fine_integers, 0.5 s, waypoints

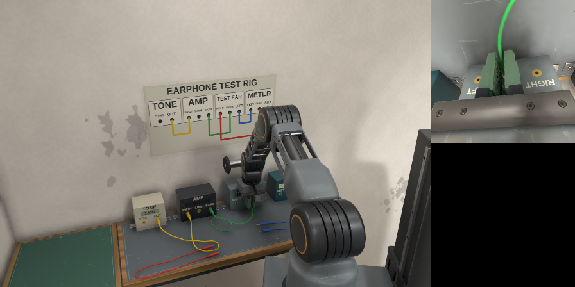R 257 -527 823, 5 -9 -99, 88 47 0, 8. Base. Camera 170 579 1526, 18 -91 -38, -98 -18 -3
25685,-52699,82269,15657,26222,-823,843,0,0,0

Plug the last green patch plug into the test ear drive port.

25672,-52694,82343,15631,26191,-747,2130,-4,0,-4
